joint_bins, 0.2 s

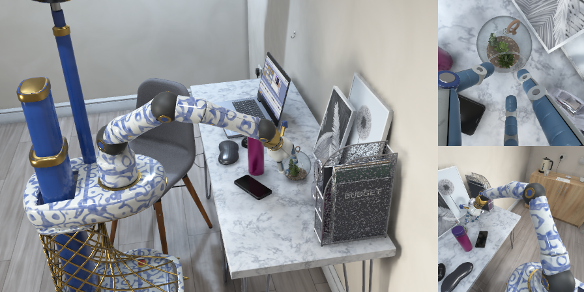R joints 47 50 42 79 5 42 38, 682 -99 121, 45 42 -79, 50 -85 -17, 44, tips 0 -34 146, 10 13 155, -34 20 147. Torso joints 422. Camera 267 -1671 1180, 9 85 -52, 99 -14 -6

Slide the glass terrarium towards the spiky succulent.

107 107 106 136 132 122 178 79 128 128 128 128 128 128 128 128 128 128
